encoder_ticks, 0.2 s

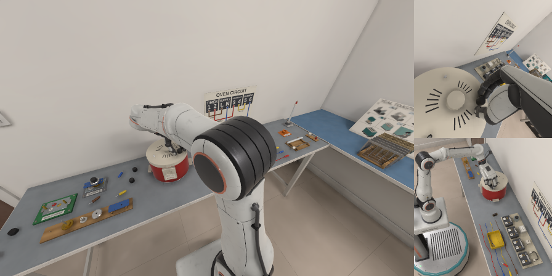R joints -20 8 101 -64 87 73, 589 53 175, -2 -1 -100, 40 -92 0, 33, tips 21 40 176, 34 94 178, 9 94 178, -15 59 86, -31 57 78. Torso joints 384. Camera 21 124 682, 73 -30 -61, -38 -92 0
1820,2142,3199,1315,3040,2882,33,21,40,176,34,94,178,9,94,178,-15,59,86,-31,57,78,384

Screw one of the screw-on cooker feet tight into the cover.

1846,2063,3289,1381,2841,2765,33,21,40,176,34,94,178,9,94,178,-14,56,91,-30,56,84,384
